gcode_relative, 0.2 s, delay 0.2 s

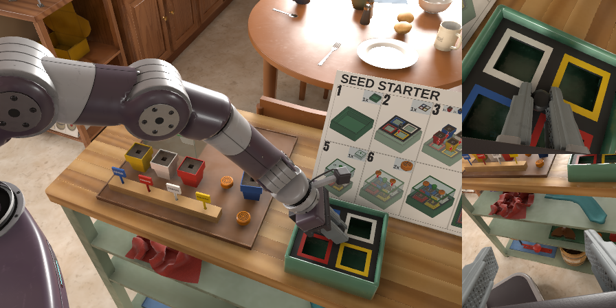R 289 -217 1024, 33 80 -50, 92 -40 -4, 94. L 645 68 907, 54 -31 -78, -50 -87 0, 18. Base. Camera 284 -286 1609, 25 66 -71, 92 -39 -4

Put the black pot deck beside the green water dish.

T2 G91 G1 X0.0 Y0.0 Z0.0 A0.0 B0.0 C0.0 S40.0
